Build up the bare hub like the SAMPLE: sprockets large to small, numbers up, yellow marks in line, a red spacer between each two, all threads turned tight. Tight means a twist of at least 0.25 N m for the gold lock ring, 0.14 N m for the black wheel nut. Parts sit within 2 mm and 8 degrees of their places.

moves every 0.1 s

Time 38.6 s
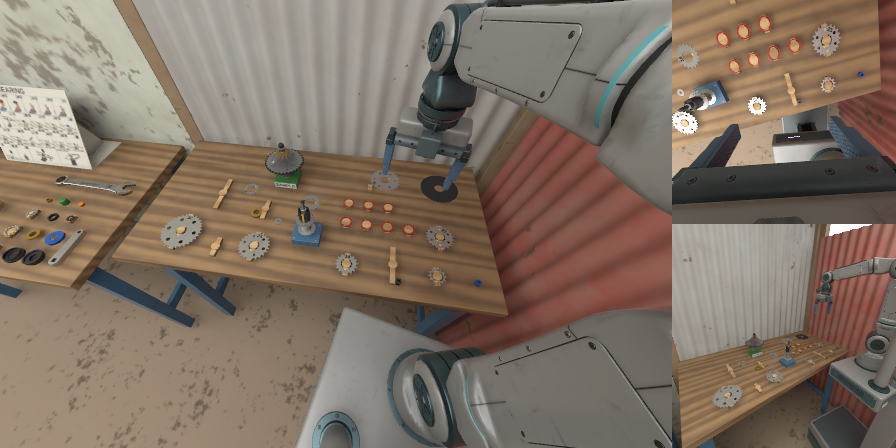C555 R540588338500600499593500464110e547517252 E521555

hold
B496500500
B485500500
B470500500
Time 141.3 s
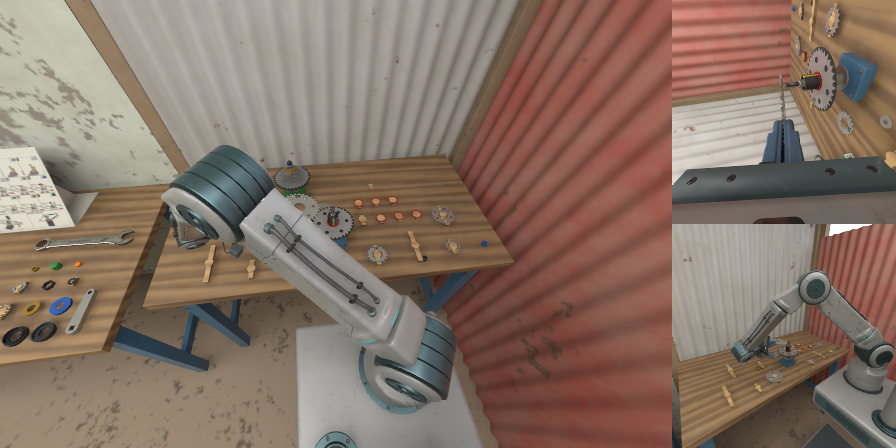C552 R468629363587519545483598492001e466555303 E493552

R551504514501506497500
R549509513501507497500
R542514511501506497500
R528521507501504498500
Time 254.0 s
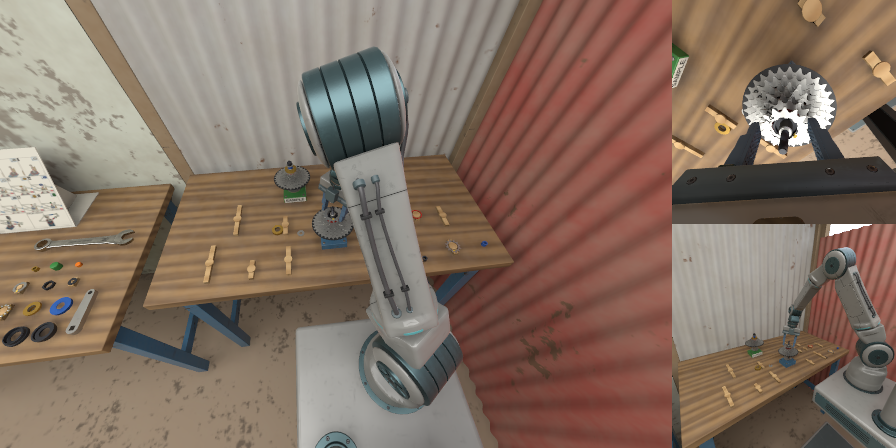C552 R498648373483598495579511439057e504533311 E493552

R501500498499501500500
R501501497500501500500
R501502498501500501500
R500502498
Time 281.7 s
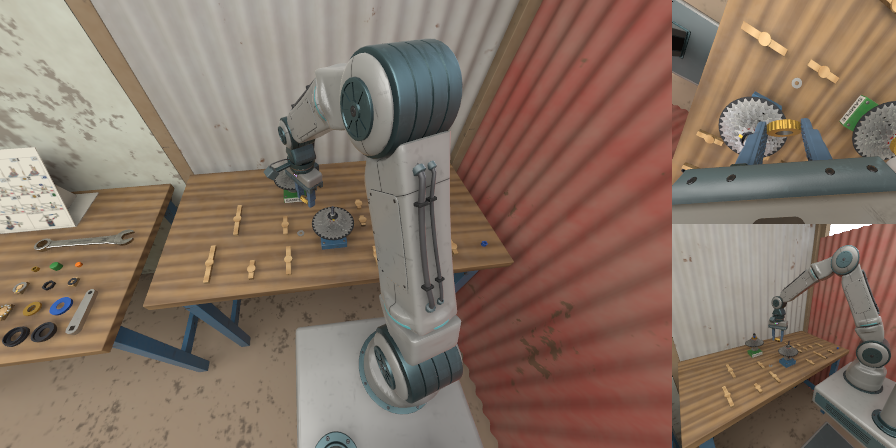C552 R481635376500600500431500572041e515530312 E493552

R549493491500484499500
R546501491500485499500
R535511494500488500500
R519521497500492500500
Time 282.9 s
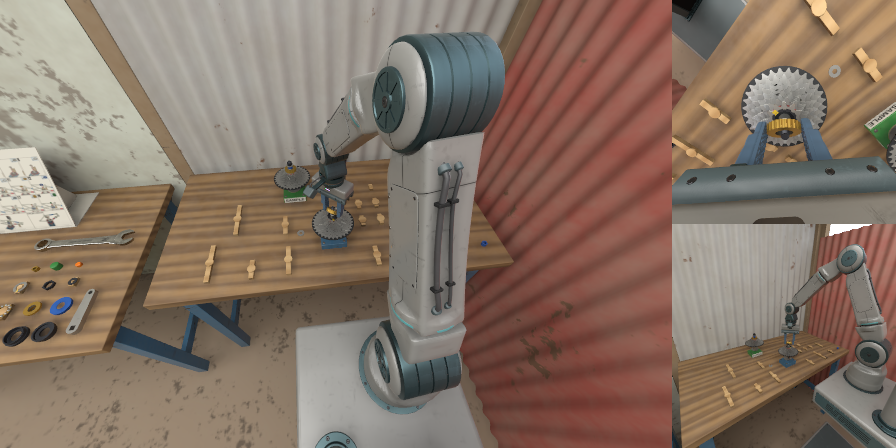C552 R498644372501600501417500556041e523528311 E493552

R500503502509500494500
R500503502514500491500
R499502501516500490500
R499501500516500489500
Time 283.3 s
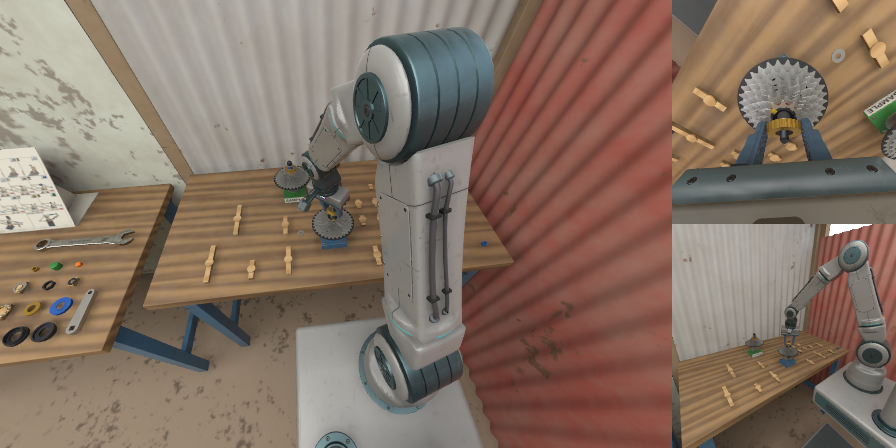C552 R499645373513597520417500556041e518526306 E493552

R499500499516500489500
R499499499516500489500
R499499500516500490500
R499499500516500490500e470503486
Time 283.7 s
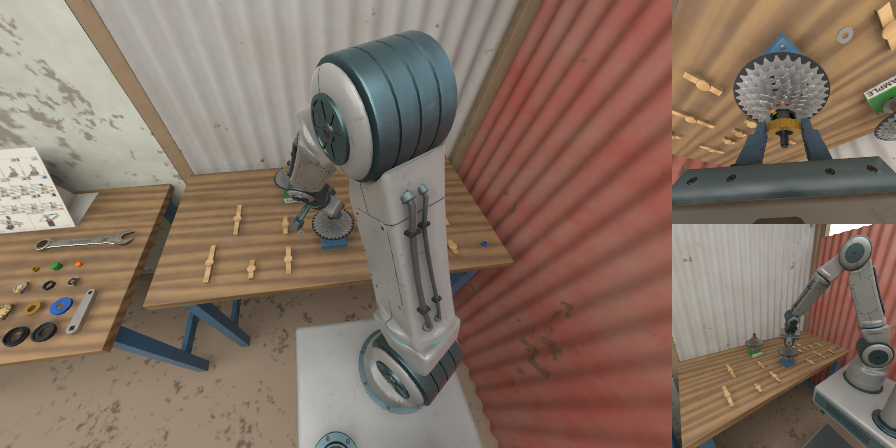C552 R499645373528587541417500555041e509526300 E493552

R500499500516501489500
R499500500513500491500
R500502501507500496500
R501504501
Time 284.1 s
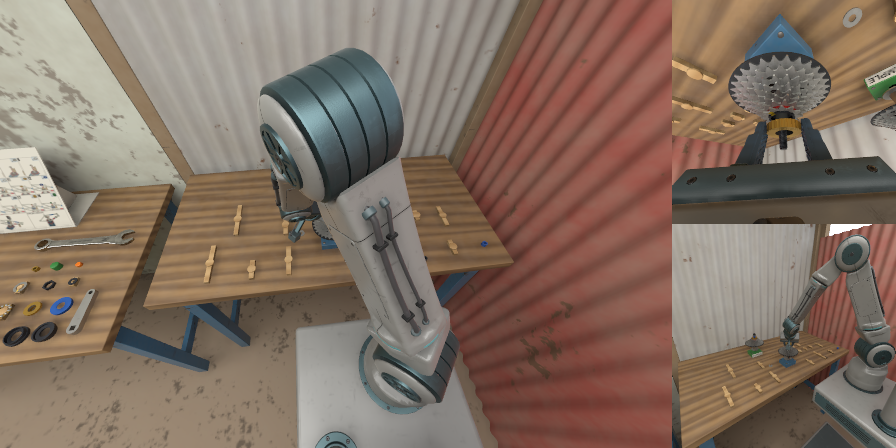C552 R499646373536577553417500556041e499529297 E493552

hold
R500503500
R500503500
R500503500
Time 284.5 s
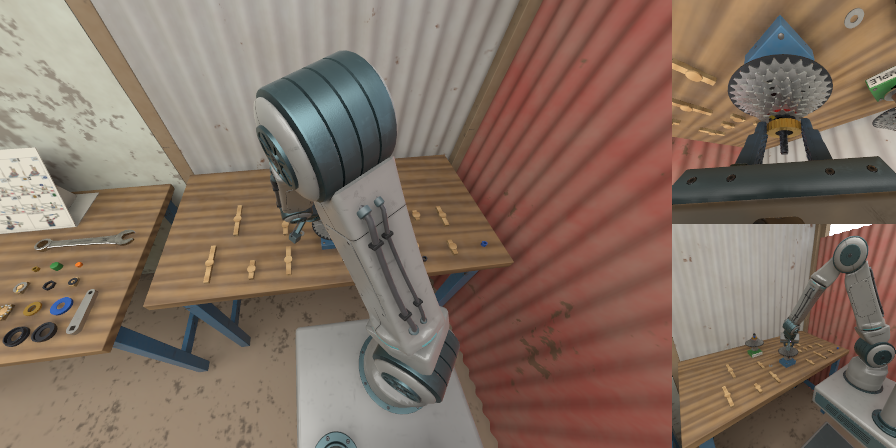C552 R499647373536577553417500556041e498529297 E493552

R500503500
R500503500
R500503500
R500503500
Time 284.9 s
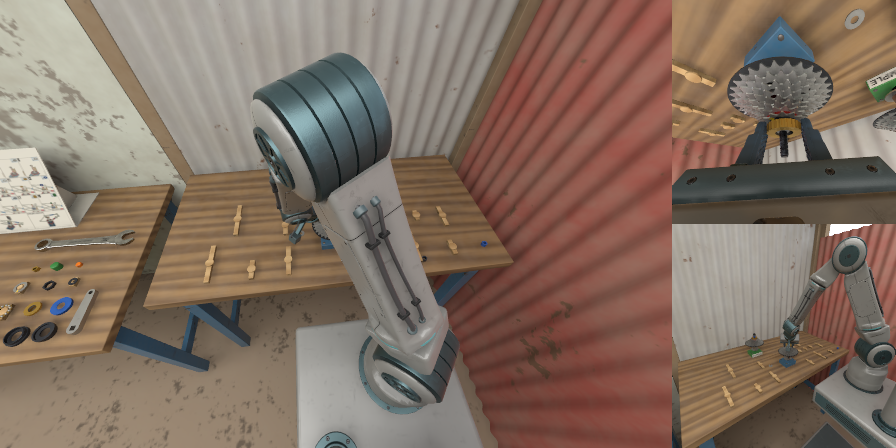C552 R498648373536577553417500556041e497530298 E493552

R500500500
hold
R500500500500500500500
hold
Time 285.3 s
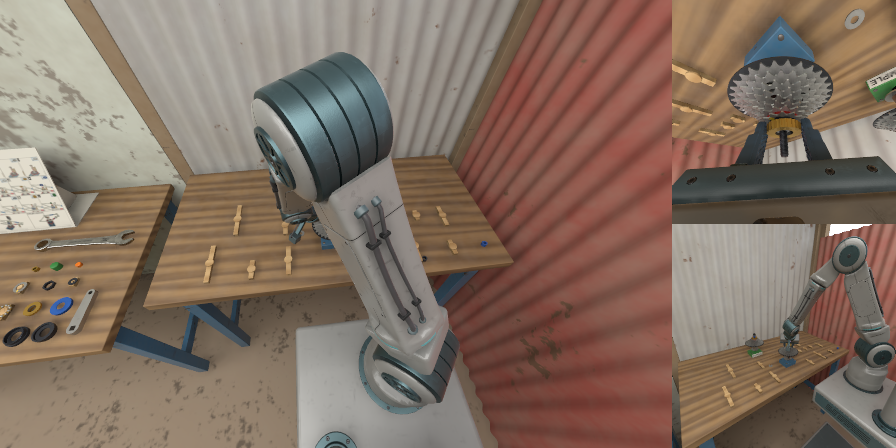C552 R498648373536577553417500556041e497530298 E493552

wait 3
R501501501
R503502501
hold
R502502501
hold
R501502500
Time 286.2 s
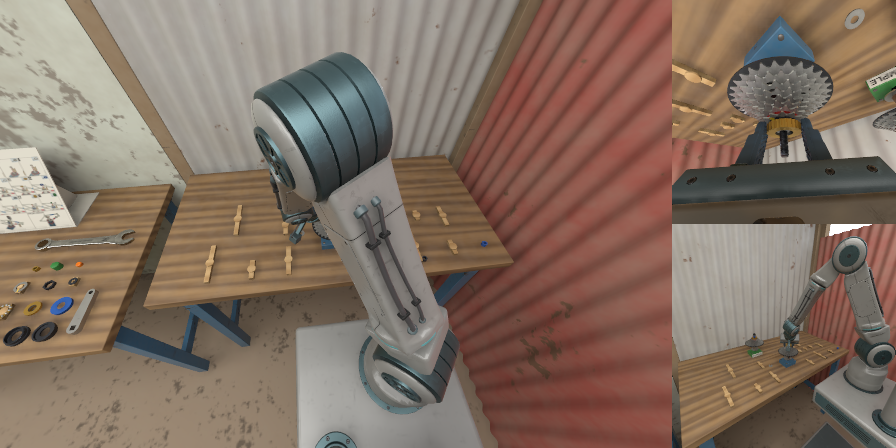C552 R499648373536577553417500556041e497530298 E493552

R502502500
R502502499
R503502500
hold
R504502501
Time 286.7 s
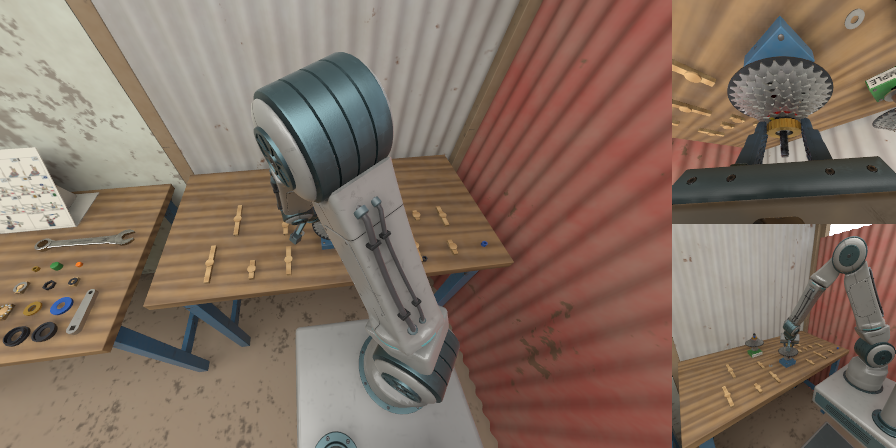C552 R499648373535577553417500556041e497530298 E493552

hold
R503502501
hold
R500501500
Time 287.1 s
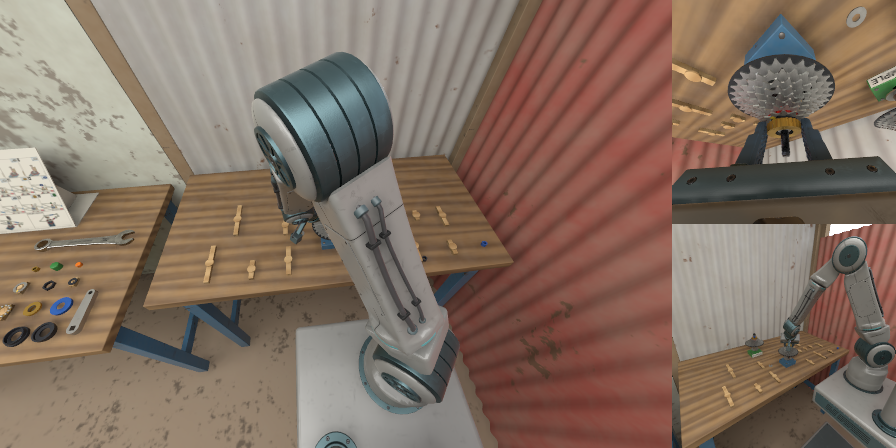C552 R499648373536577553417500556041e497530298 E493552

R500499500
hold
R501501500
R501502500
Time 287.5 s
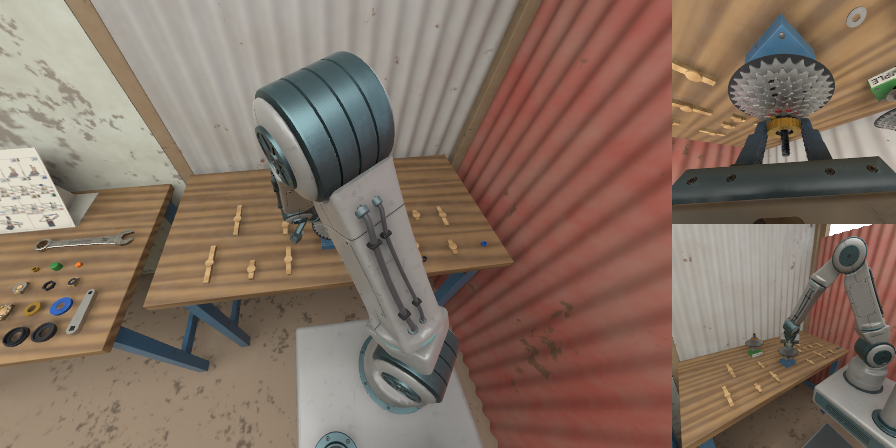C552 R499648373536577553417500556041e497530298 E493552

R501503500
R501504500
hold
R500504500
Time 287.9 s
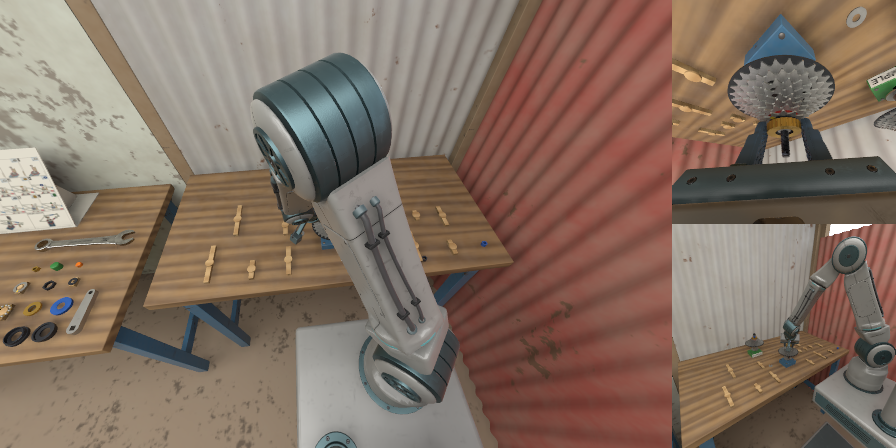C552 R499648373536577553417500556041e497530298 E493552

R501504500
hold
hold
R500500500
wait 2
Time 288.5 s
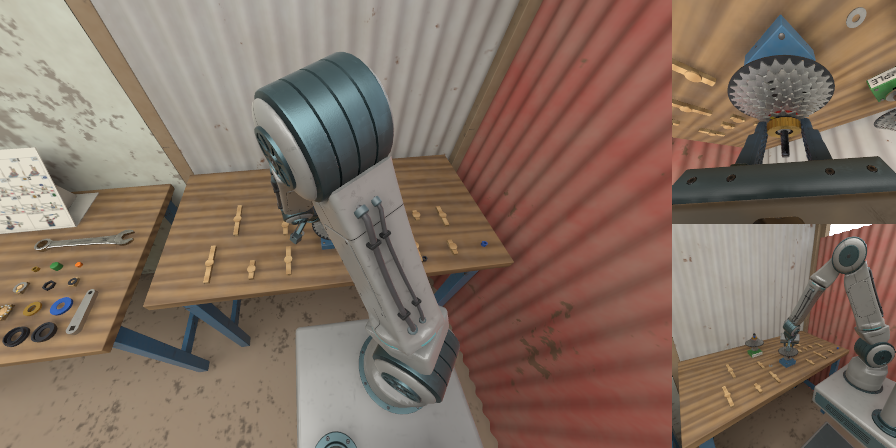C552 R499648373536577553417500556041e497530298 E493552

hold
hold
hold
R501501500500500500511
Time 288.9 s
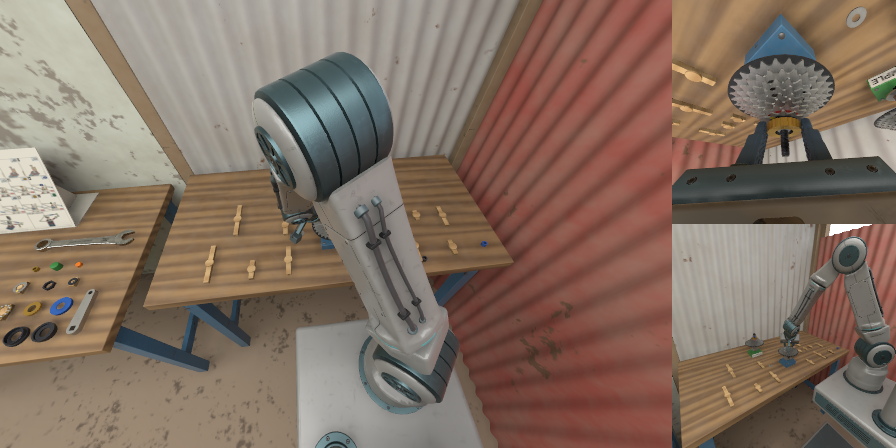C552 R499648373536577553417500556041e497530298 E493552

hold
hold
hold
R500500499496500502500
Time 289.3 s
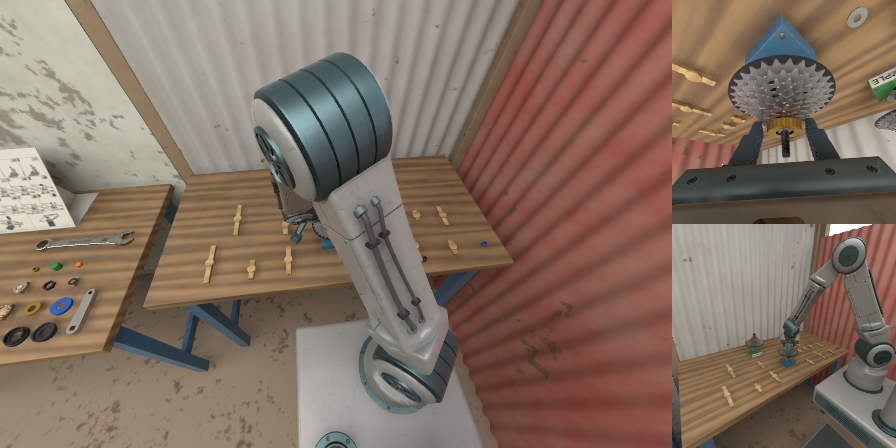C552 R499648373536577553417500556052e497530298 E493552

R500501499490500506500
R501501500486500510500
R501500501484500511500
R501499501484500511500
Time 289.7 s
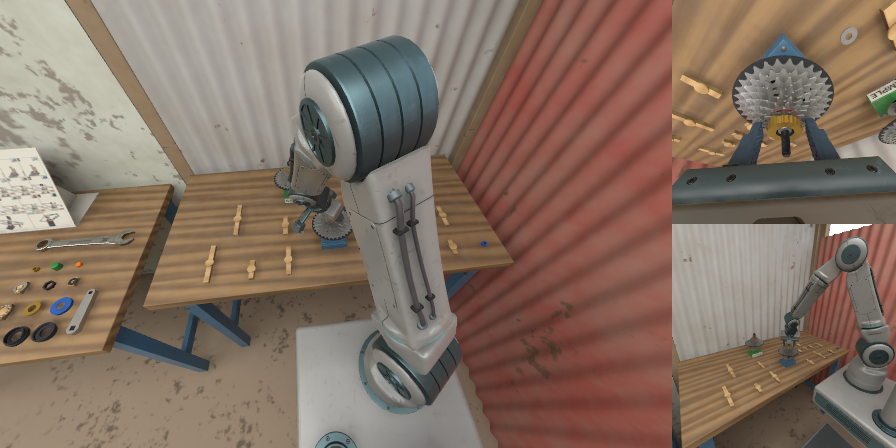C552 R499648373525590536417501556052e506527301 E493552

R501500501484500511500
R501499501484500511500
R500499500484500511500
R500499499484500511500
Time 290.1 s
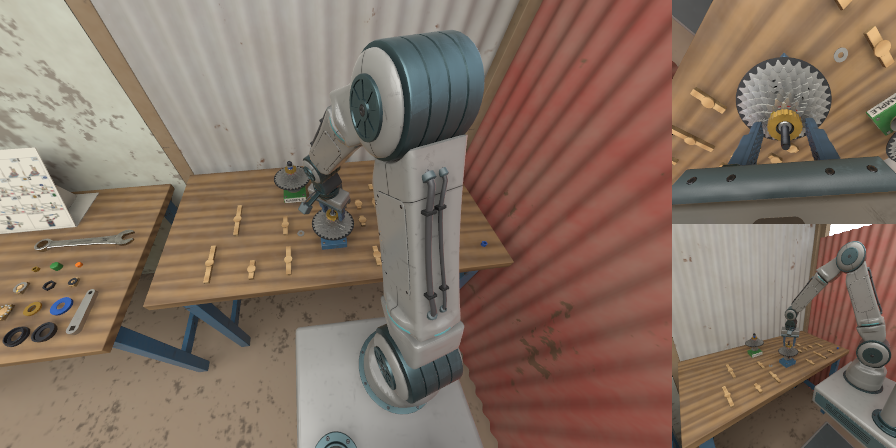C552 R499648373510598514417500556052e517527308 E493552

R500499499484500511500
R499499499487500509500
hold
R499500499498499501500
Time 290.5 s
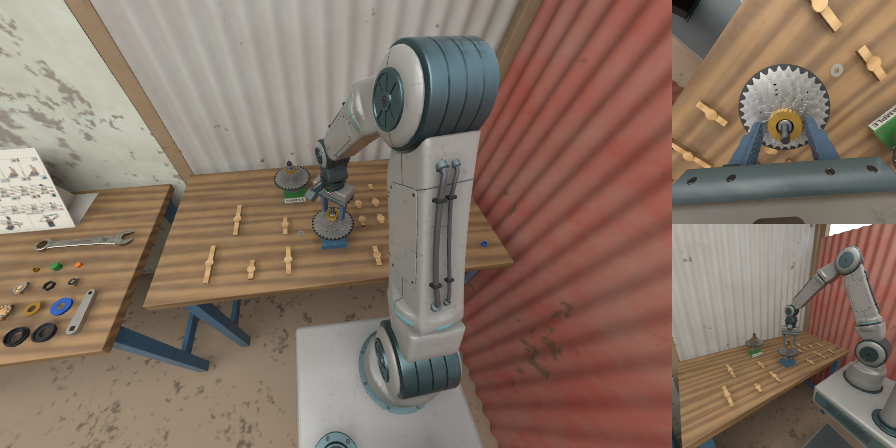C552 R499648373500600500417500556052e524529313 E493552

hold
R501500500500500500477
hold
hold
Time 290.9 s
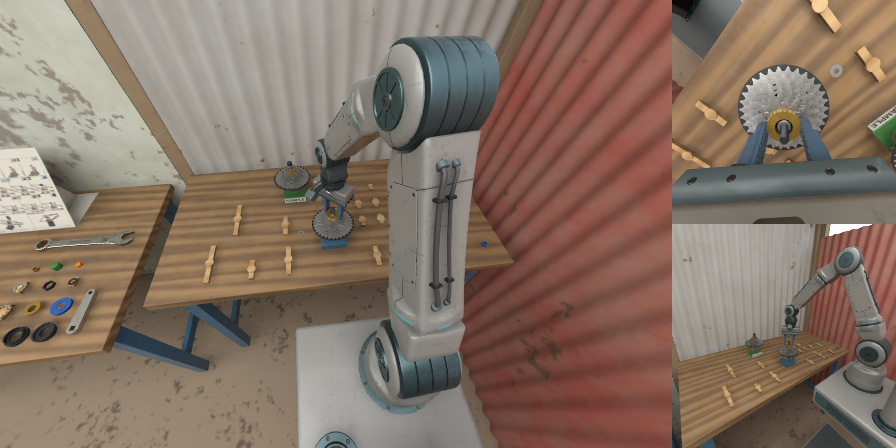C552 R499648373500600500417500556039e524529313 E493552

hold
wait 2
R501500499500522500500
R501501499499544500500
R501501499499554500500
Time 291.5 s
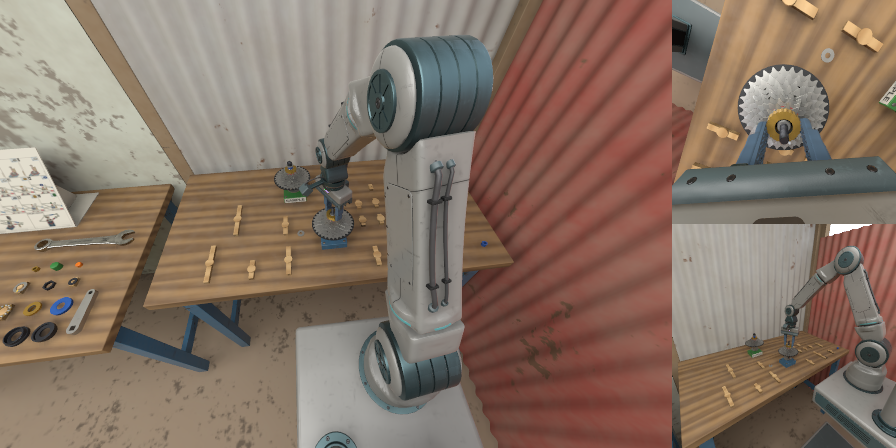C552 R499648373500600500445500583039e522529313 E493552

R501501499499554500500
R500501500500555500500
R500501500500555500500e484501496
R500501500499555500500
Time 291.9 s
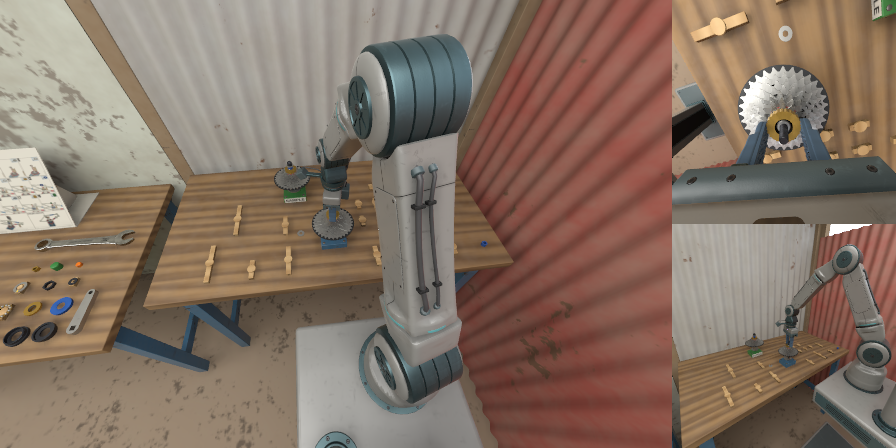C552 R499648372500600500520500598039e517529311 E493552

R500501501499555500500
R501501501500555500500
R501501501500555500500
R501501502500555500500
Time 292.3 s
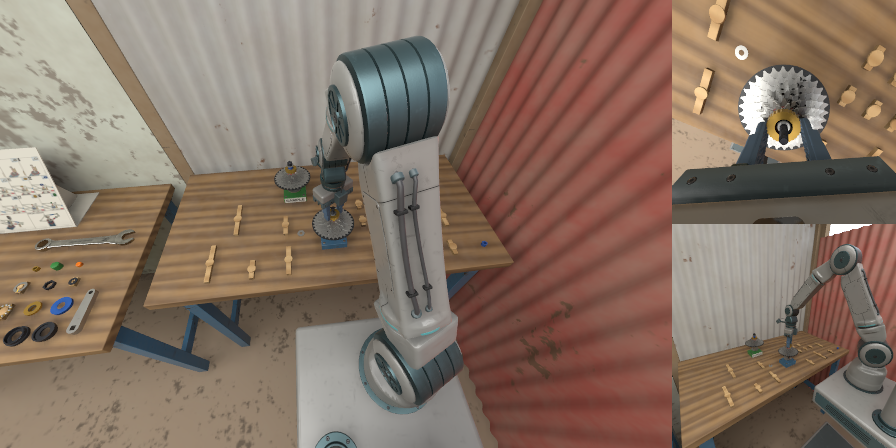C552 R499648372500600500583500555039e512529310 E493552

R501501502500555500500
R502501502500555500500
R502501502500555500500
R502501502501555500500
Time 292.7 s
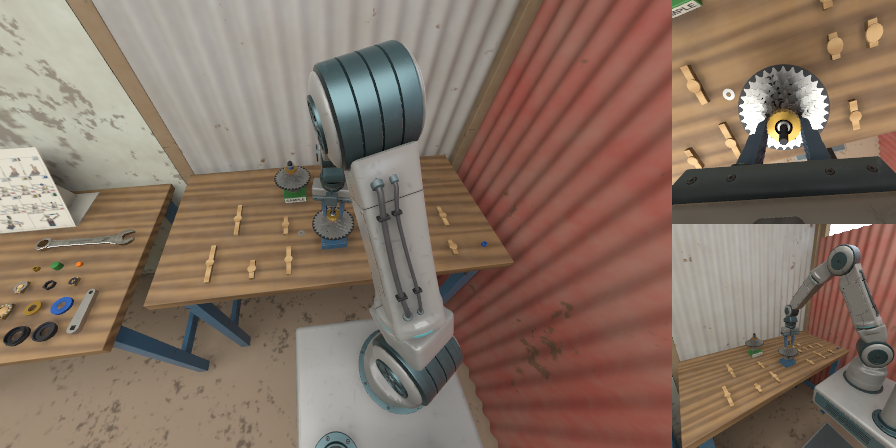C552 R499648372500600499598500480039e507530308 E493552

R503501502501555500500e482504495
R503501502500555500500
R503501502500555499500
R504501502501555499500
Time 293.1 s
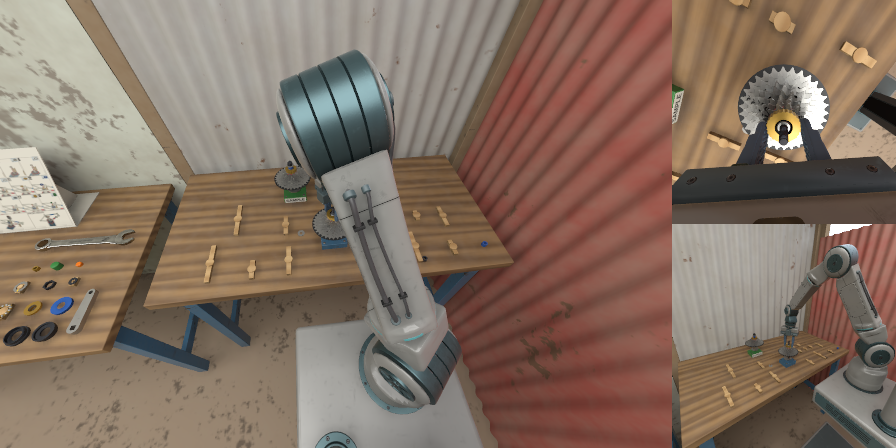C552 R498648372500600499555500417038e500532306 E493552

R504501502501555499500
R503501501500555499500
R504501501500555499500
R504501501500555499500
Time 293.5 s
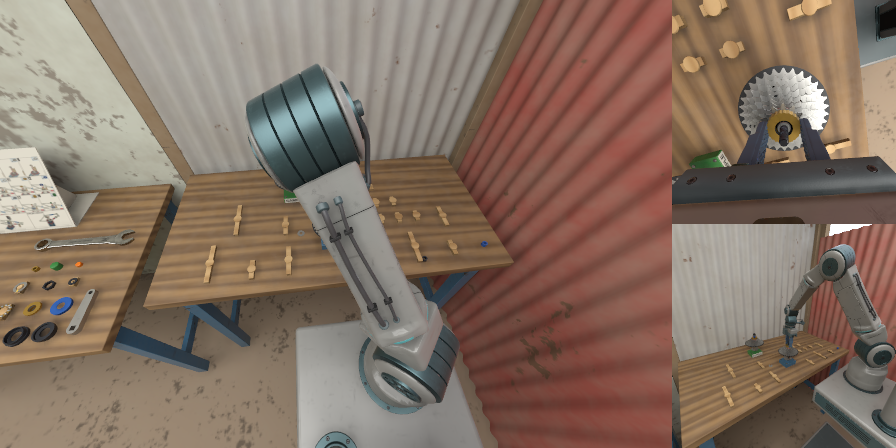C552 R498648373499600500480499402038e493534305 E493552

R504501500500555499500
R504501500500555499500
R504501500500555499500e475514495
R504501500500555499500e474516496
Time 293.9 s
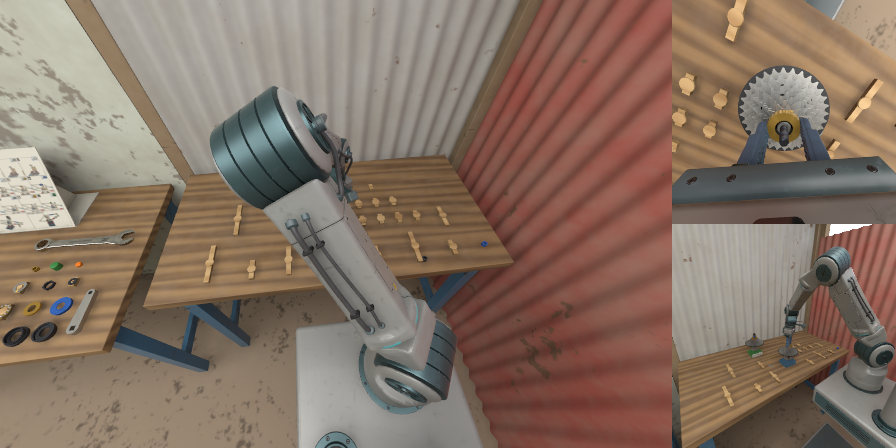C552 R498648373499600500416499445038e485538303 E493552

R504501500500551499500e476515497
R504501500500533499500e484510498
hold
hold
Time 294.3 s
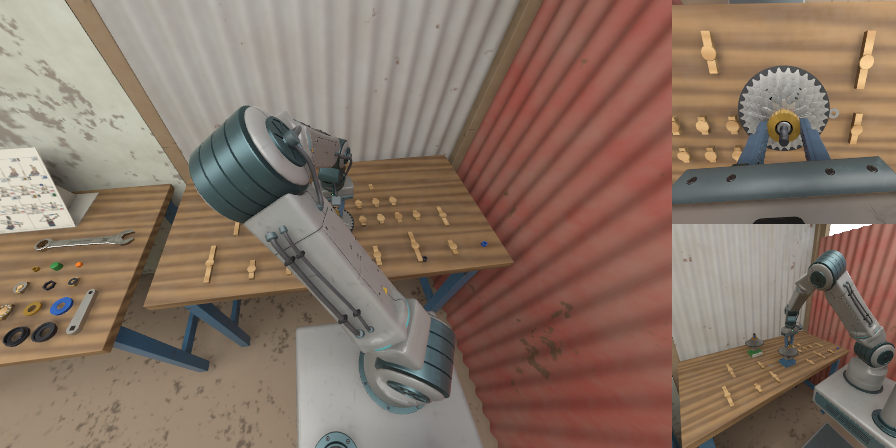C552 R498648373499600500402499481038e478542302 E493552

R504501500500500499500
R501500500500500500500
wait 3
R500500500500500500500
hold
hold
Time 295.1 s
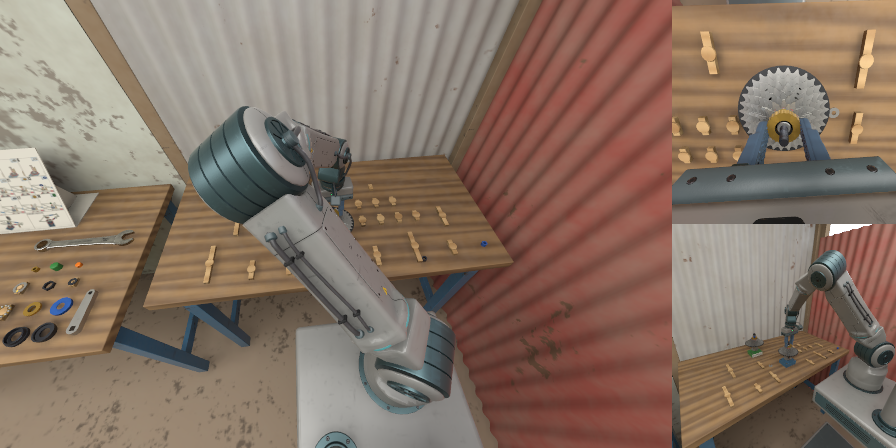C552 R498648373499600500402499482038e478542301 E493552

hold
R500500500500500500514
hold
hold
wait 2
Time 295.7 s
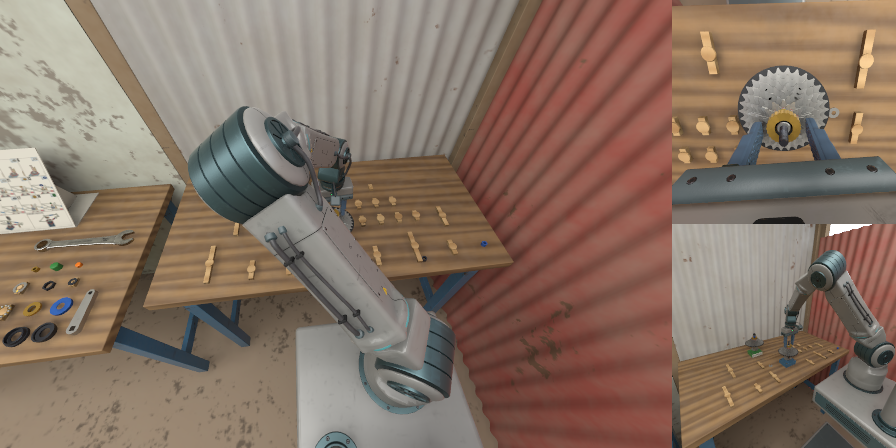C552 R498648373499600500402499482052e478542301 E493552

R502500500500486499500
R503501500500465499500
R503501500500451500500
R502500500499446500500
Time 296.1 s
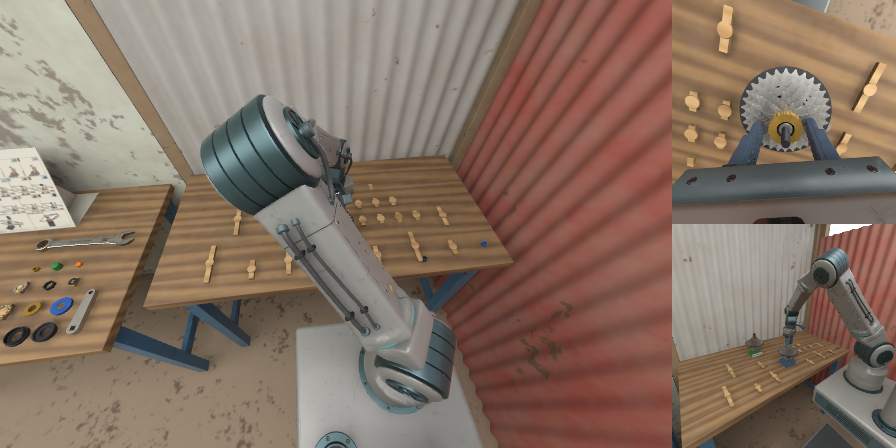C552 R499648373500600500417500444052e483539303 E493552

R500499500499446500500
R500500500500446500500
R500500500500446500500
R500500500500446500500
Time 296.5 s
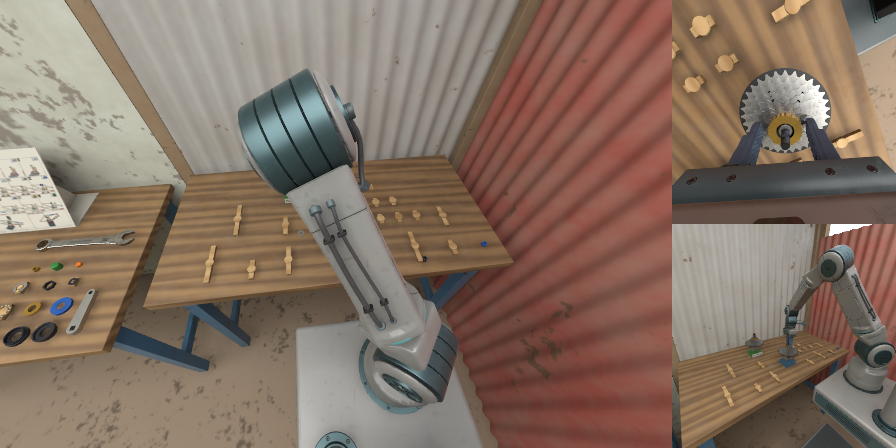C552 R499648373500600500481500402052e492535305 E493552

R500499500500446500500
R500500500500446500500
R500500500500447500500e514496504
R500500500500447500500
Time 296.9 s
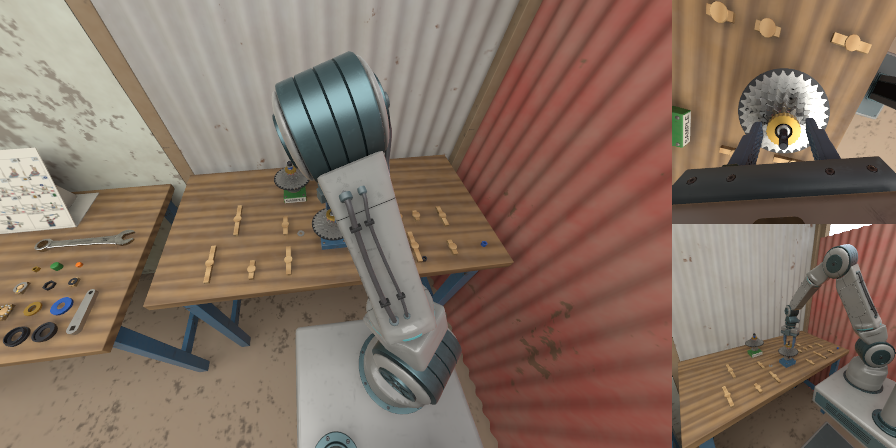C552 R499648373500600500555500416052e499532306 E493552

R500499500499446500500
R500499500499446500500
R500500500500446500500
R500500500500446500500
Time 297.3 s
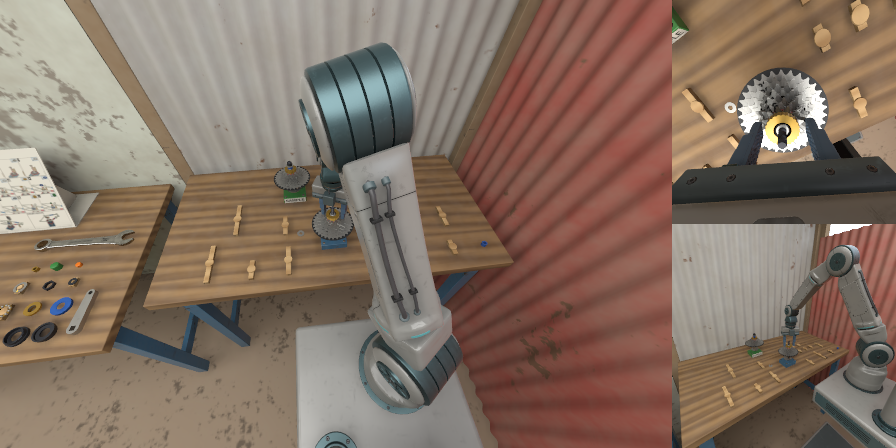C552 R499648373500600500598500479052e506531308 E493552

R500500500500446500500
R500500500500447500500
R500500500500447500500
R500500499500446500500e510499503
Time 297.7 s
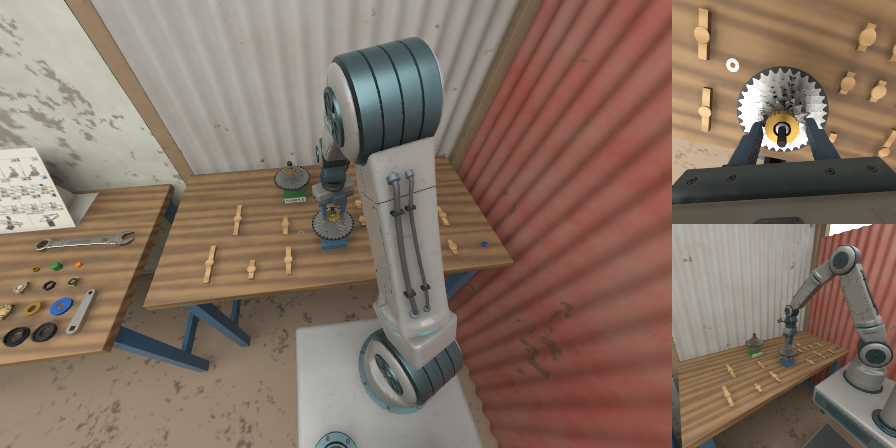C552 R499648373500600500585500553052e512530310 E493552

R500500500500446500500
R500500500500446500500
R500499500500446500500
R500499500500446500500
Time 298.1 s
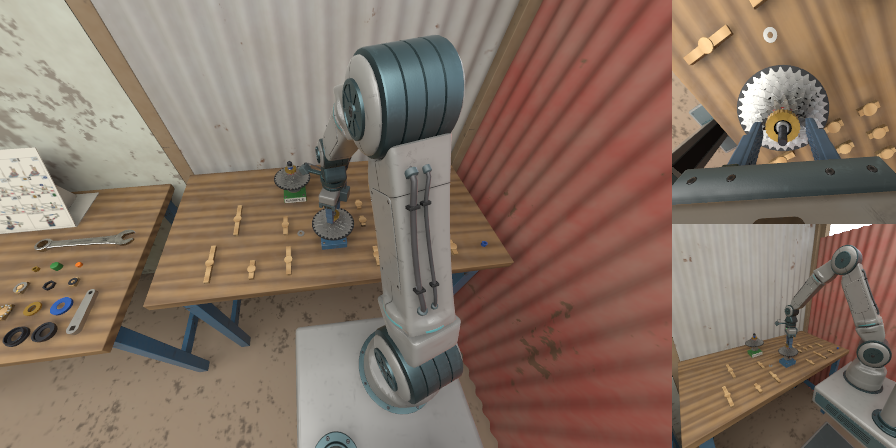C552 R499648373500600500524500597052e516529311 E493552

R500500500500446500500
R500500500500446500500
R500500500500446500500
R500500500501447500500e509500503
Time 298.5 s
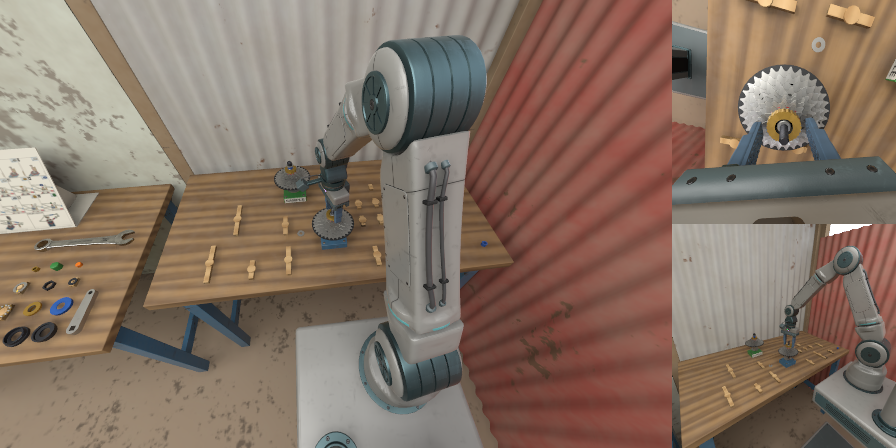C552 R499648373500600500449501586052e521529313 E493552

R500500500501447500500
R500500500500446500500
R501500500500446500500
R500500500500446500500
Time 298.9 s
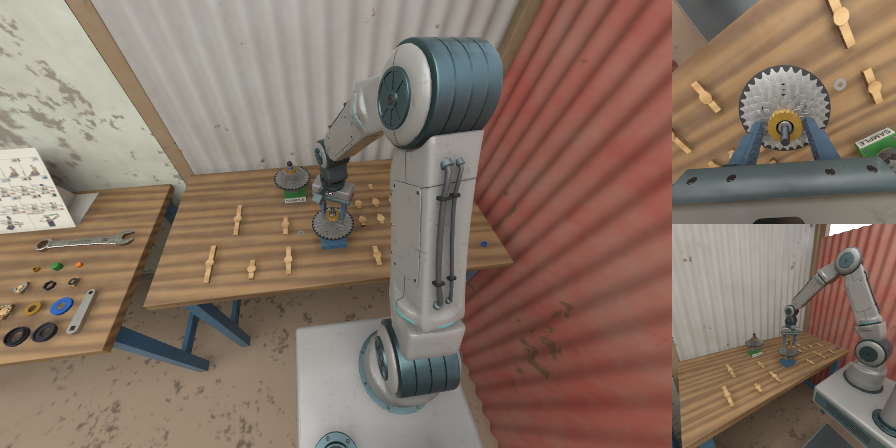C552 R499648373500600500403500526052e526530315 E493552

R500500500500460500500
R500500500500480500500
hold
hold
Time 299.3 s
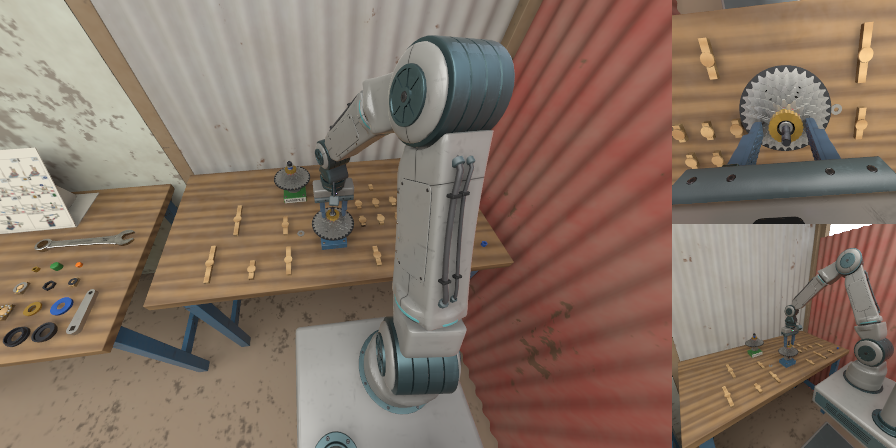C552 R499648373500600500401500488052e529530316 E493552

R500500500500501500477
R500500500
hold
hold
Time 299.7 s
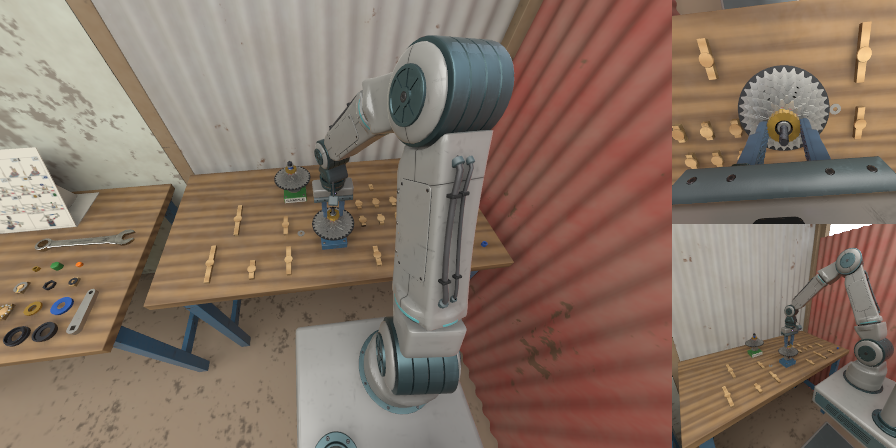C552 R499648373500600500401500489038e529530316 E493552

hold
R502500500500514500500
R502500500500535500500
R502500500500549500500
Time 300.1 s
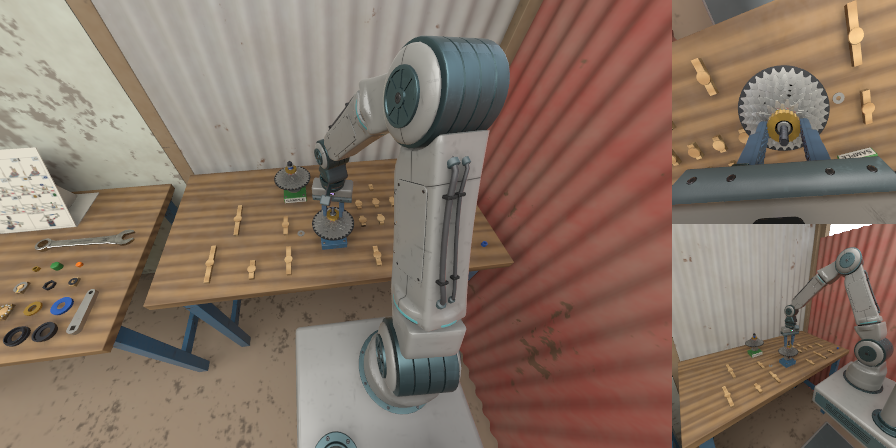C552 R499648373500600500402500520038e527530315 E493552

R502501500500554501500e486499495
R502501500500555501500
R502501500500555500500
R501501500500555500500
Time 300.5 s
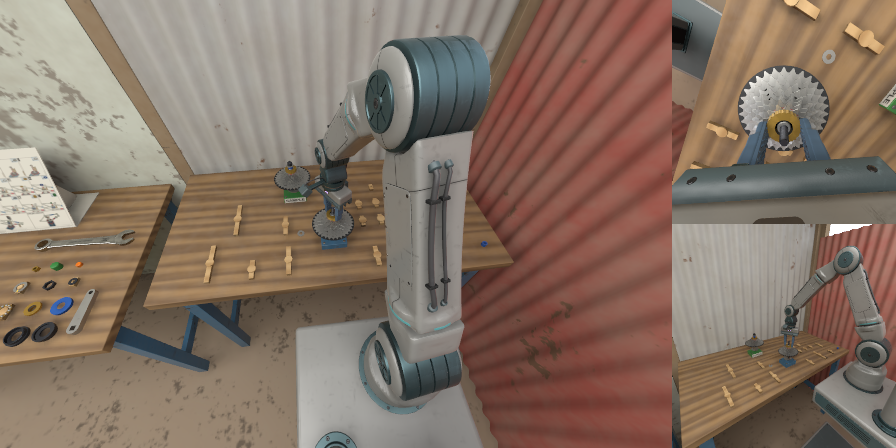C552 R499648373500600500443500583038e522529313 E493552

R501501500500555500500
R501501500500555500500
R502501500500554500500
R502501501500554501500
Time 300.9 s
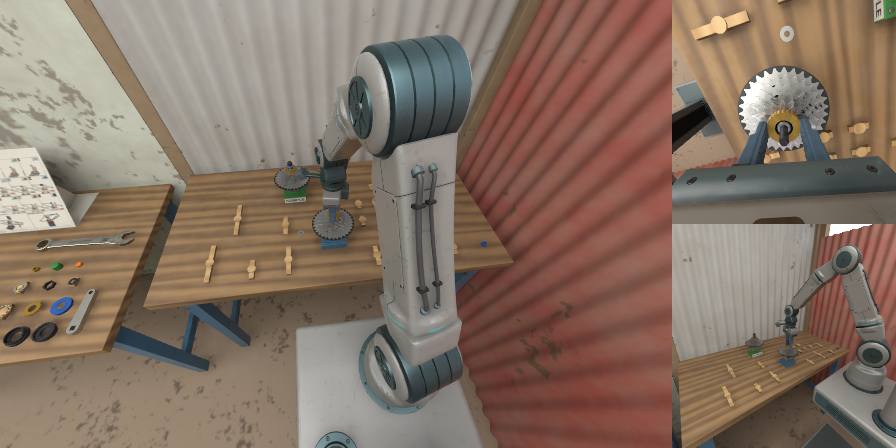C552 R499648372500600500517500598038e517529312 E493552

R502501501500555501500
R502501501500555500500
R502501501499554500500
R502501501499554500500e484502496
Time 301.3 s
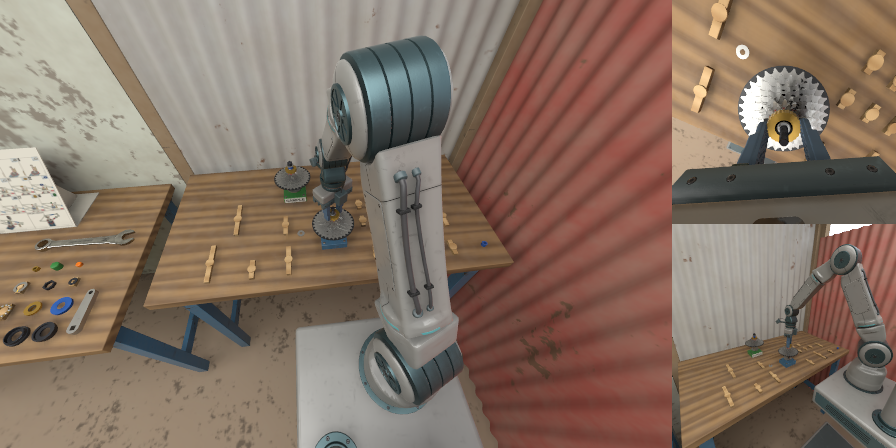C552 R499648372500600500581500558038e513529310 E493552

R502501501500555500500
R502501501500555500500
R502501501500554500500
R502501501500554500500
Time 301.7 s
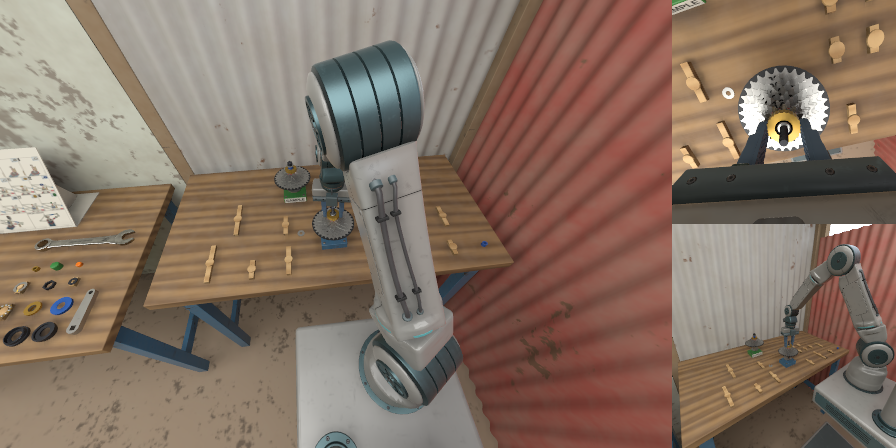C552 R499648372500600500599500485038e507530308 E493552

R502501501500555500500
R503501501500555500500
R503501501500554500500
R503501501500554500500
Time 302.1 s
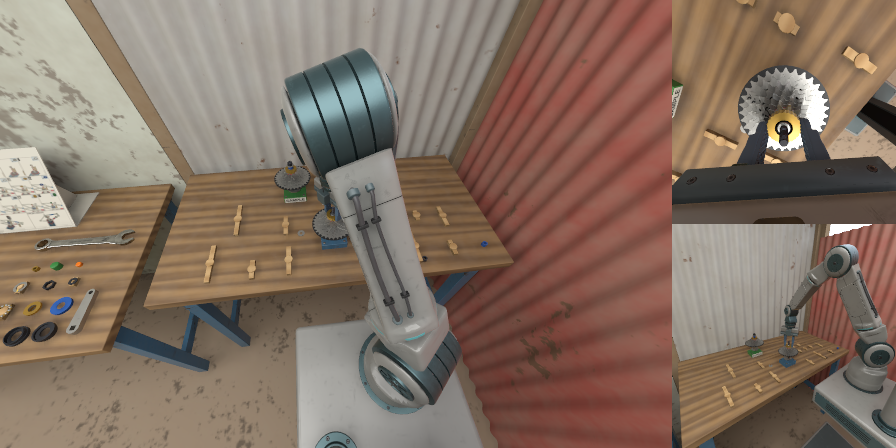C552 R499648372500600500560500420038e501532307 E493552

R503501501500554500500
R503501501500555500500e479507495
R503501501500555500500
R504501501500555499500
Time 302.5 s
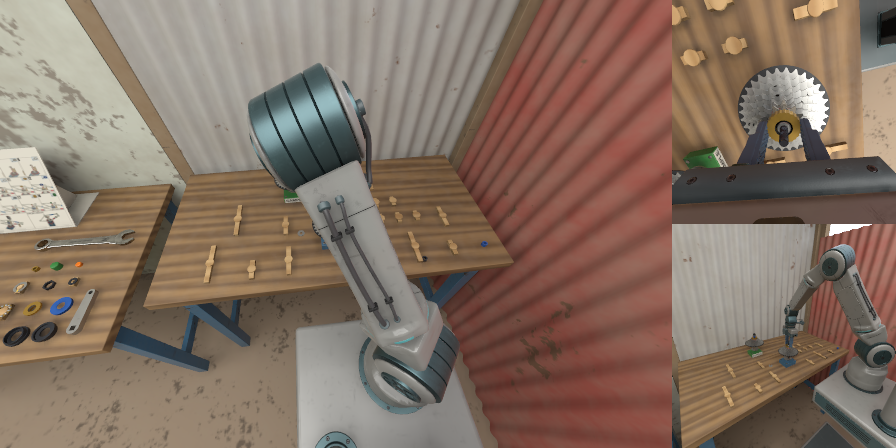C552 R498648373499600500486500401038e493534305 E493552

R504501500500554499500
R504501500500554499500
R504501500500554499500
R504501500500555499500
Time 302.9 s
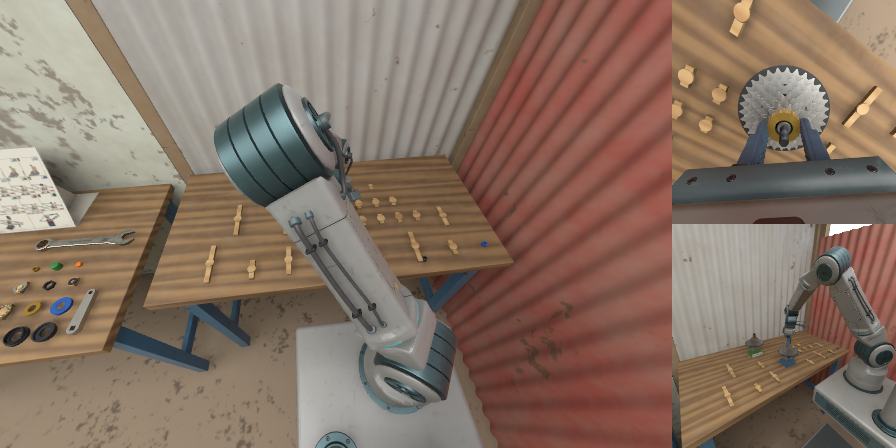C552 R498648373499600500421500439038e485538303 E493552

R504501500500555499500
R504501500500541499500
R503501500500520499500
hold
